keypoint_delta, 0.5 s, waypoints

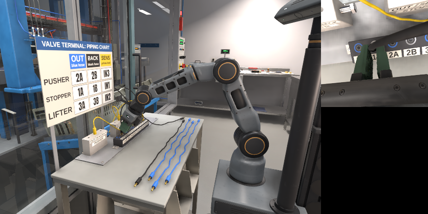R -159 330 861, -49 86 17, 34 0 94, 11. Base. Camera 408, 0 26 97, 100 -1 0

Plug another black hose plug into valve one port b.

R500522499504500511497500490 B500500500
